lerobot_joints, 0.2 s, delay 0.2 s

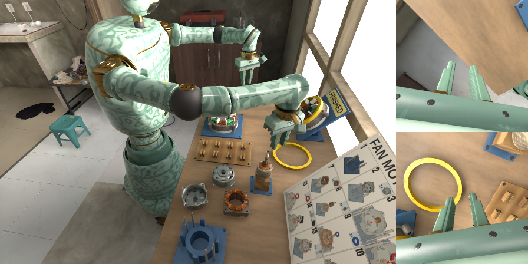R joints 105 28 -95 58 -120 106 53, 657 -248 83, -1 0 -100, -84 -54 0, 26. L joints 91 35 -72 99 127 -129 -127, 532 161 100, 0 0 -100, -82 -57 0, 24. Torso joints 221. Base. Camera 534 -807 593, -20 74 -64, 98 21 -7
{"right_j1.pos": 105.0, "right_j2.pos": 28.3, "right_j3.pos": -94.9, "right_j4.pos": 57.6, "right_j5.pos": -119.8, "right_j6.pos": 105.9, "right_j7.pos": 53.1, "right_grip.pos": 23, "left_j1.pos": 91.3, "left_j2.pos": 34.5, "left_j3.pos": -71.6, "left_j4.pos": 98.9, "left_j5.pos": 127.4, "left_j6.pos": -128.6, "left_j7.pos": -127.5, "left_grip.pos": 22, "t1.pos": 221.2, "forward.pos": 0.0, "left.pos": 0.0, "turn_left.pos": 0.0}

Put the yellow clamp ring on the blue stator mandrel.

{"right_j1.pos": 103.8, "right_j2.pos": 26.9, "right_j3.pos": -94.7, "right_j4.pos": 54.3, "right_j5.pos": -120.2, "right_j6.pos": 104.7, "right_j7.pos": 54.2, "right_grip.pos": 23, "left_j1.pos": 91.3, "left_j2.pos": 34.5, "left_j3.pos": -71.6, "left_j4.pos": 98.8, "left_j5.pos": 127.5, "left_j6.pos": -128.6, "left_j7.pos": -127.5, "left_grip.pos": 22, "t1.pos": 221.2, "forward.pos": 0.1, "left.pos": -0.1, "turn_left.pos": 0.0}
